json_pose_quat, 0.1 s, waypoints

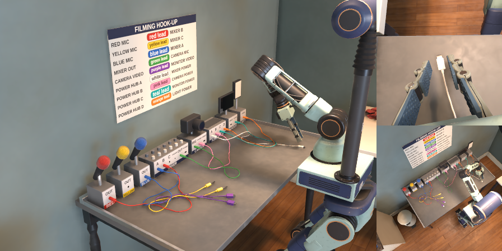R 285 -325 67, -47 -14 -87, -27 96 -1, 34. Base. Camera -370 1453 899, 57 -73 -39, -79 -61 -3
{"arm": {"position": [0.285, -0.325, 0.067], "rotation": [0.253, 0.130, -0.958, 0.039], "gripper": 0.034}, "base": [0.000, 0.000, 0.000]}

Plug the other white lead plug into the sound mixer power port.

{"arm": {"position": [0.284, -0.326, 0.065], "rotation": [0.253, 0.126, -0.958, 0.038]}}
